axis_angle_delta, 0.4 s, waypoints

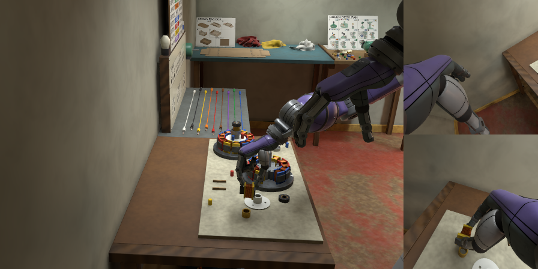R 509 -103 125, 10 34 -94, 99 -14 5, 12, tips 15 28 124, 15 65 125, 7 45 64, -10 42 57. L 420 242 415, 0 0 -100, -100 0 0, 96, tips 15 12 123, 21 -106 124, 4 -106 125, -13 -107 122. Base. Camera 645 870 684, 0 -92 -39, -100 0 1

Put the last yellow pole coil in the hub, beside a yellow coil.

right position: -2.8 -4.8 2.0; rotation: 0.00 0.01 -1.00 27.9; gripper: 0.0; thumb: 0.1 1.4 -0.4; index: 0.2 -1.5 -0.4; middle: 0.0 0.0 -0.1; ring: 0.0 0.0 0.0
left position: 0.0 0.0 0.0
base: 0.0 0.0 0.0
